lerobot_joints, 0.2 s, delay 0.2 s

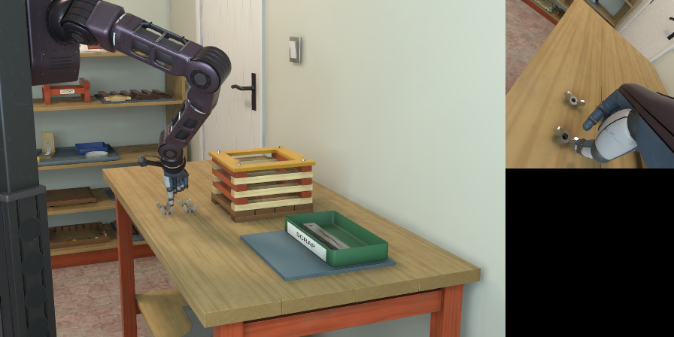R joints 51 64 -119 113 -23 -28 88, 302 -195 39, 0 0 -100, 79 61 0, 6, tips 12 26 105, 13 52 105, 5 37 63, -8 34 55, -18 33 50. Torso joints 795. Base. Camera -1029 -1426 544, 79 57 -23, 58 -81 -1
{"j1.pos": 50.6, "j2.pos": 63.9, "j3.pos": -119.0, "j4.pos": 113.3, "j5.pos": -22.9, "j6.pos": -28.5, "j7.pos": 87.7, "grip.pos": 8, "thumb_x.pos": 12.2, "thumb_y.pos": 25.7, "thumb_z.pos": 104.7, "index_x.pos": 13.0, "index_y.pos": 52.2, "index_z.pos": 105.3, "middle_x.pos": 5.2, "middle_y.pos": 36.7, "middle_z.pos": 62.7, "ring_x.pos": -8.4, "ring_y.pos": 33.8, "ring_z.pos": 55.4, "little_x.pos": -17.8, "little_y.pos": 33.2, "little_z.pos": 50.0, "t1.pos": 795.1, "forward.pos": 0.0, "left.pos": 0.0, "turn_left.pos": 0.0}

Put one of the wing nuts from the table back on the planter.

{"j1.pos": 49.2, "j2.pos": 63.4, "j3.pos": -118.1, "j4.pos": 111.9, "j5.pos": -24.2, "j6.pos": -28.0, "j7.pos": 88.9, "grip.pos": 7, "thumb_x.pos": 12.2, "thumb_y.pos": 25.7, "thumb_z.pos": 104.7, "index_x.pos": 12.4, "index_y.pos": 52.2, "index_z.pos": 105.4, "middle_x.pos": 5.2, "middle_y.pos": 36.6, "middle_z.pos": 62.3, "ring_x.pos": -8.5, "ring_y.pos": 33.8, "ring_z.pos": 55.1, "little_x.pos": -18.1, "little_y.pos": 33.3, "little_z.pos": 49.8, "t1.pos": 795.1, "forward.pos": 0.0, "left.pos": 0.0, "turn_left.pos": 0.0}
